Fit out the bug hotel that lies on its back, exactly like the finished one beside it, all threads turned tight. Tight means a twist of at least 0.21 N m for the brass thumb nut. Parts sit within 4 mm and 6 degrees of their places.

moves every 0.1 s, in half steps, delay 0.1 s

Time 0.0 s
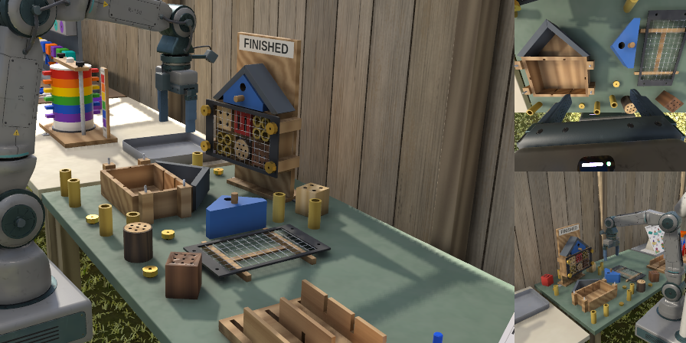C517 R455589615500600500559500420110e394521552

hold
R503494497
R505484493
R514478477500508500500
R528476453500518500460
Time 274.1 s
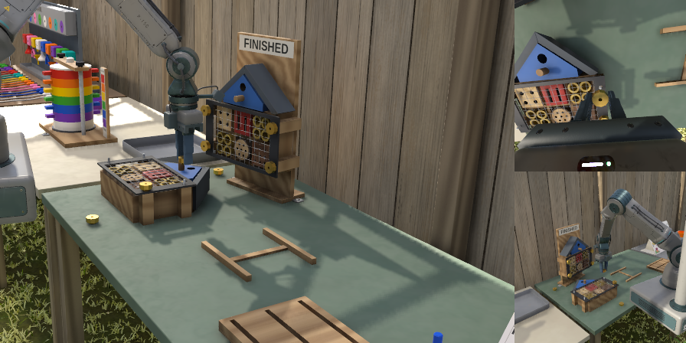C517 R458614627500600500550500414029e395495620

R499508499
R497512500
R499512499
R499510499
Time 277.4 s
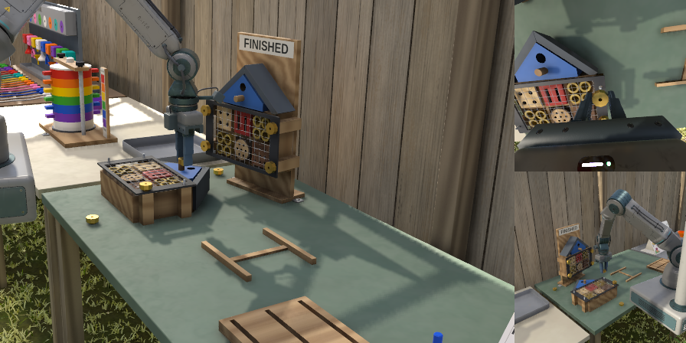C517 R458615627500600500550500414029e396495621

hold
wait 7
R500504500
R500506500503500500500
R500510497
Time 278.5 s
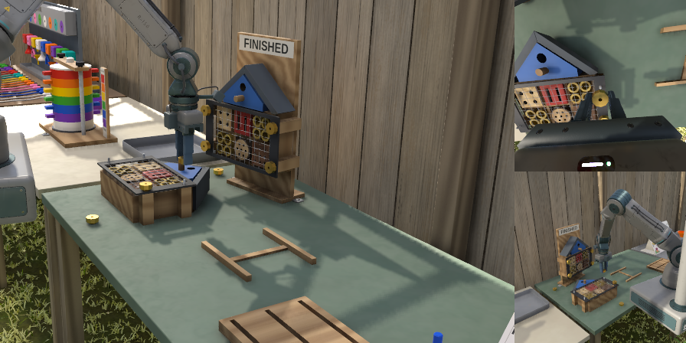C517 R458615627500600500550500414029e396495621

R500510497
R499512499
R500510500
R499510499
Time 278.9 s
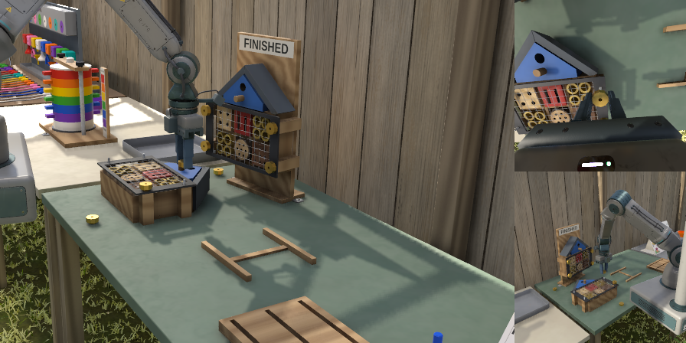C517 R458617627500600501550501414029e397496620

R499510499
R500512500
R500512500
R500510500
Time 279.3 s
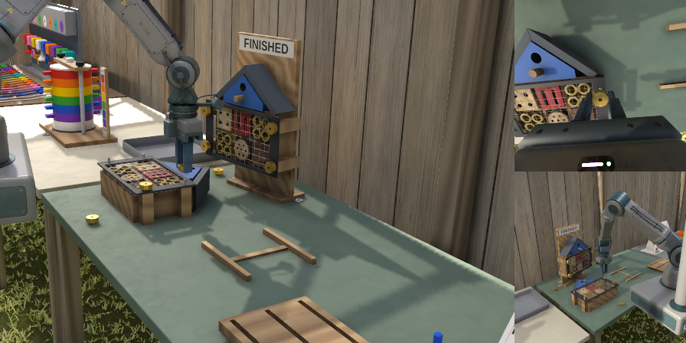C517 R458620627500600501550501414029e398497621

R499510499
R500510500501500499500e501508507
R500510500e501508507
R500508500e501506504
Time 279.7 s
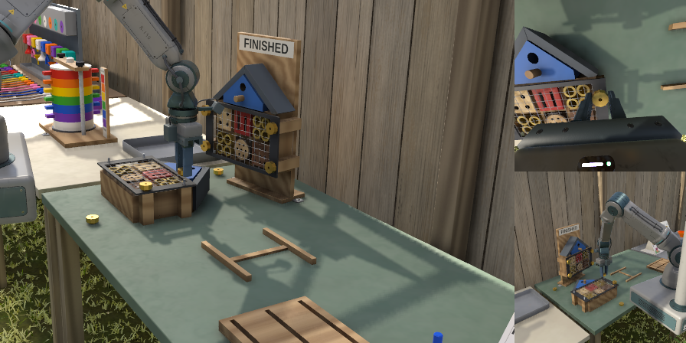C517 R458622627500600501550501414029e399498622

R499508499e503504500
R500508500
R500508500
R501508499
